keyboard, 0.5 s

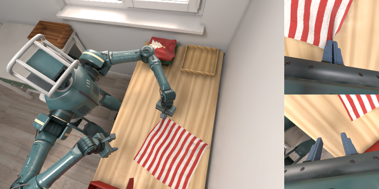R -281 861 127, 21 97 14, 61 -1 -79, 46. L -6 998 312, -16 95 -25, -84 0 54, 2. Base. Camera 1045, -13 89 43, 99 14 0

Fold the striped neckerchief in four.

L> d11 w63 i1 e6 x2
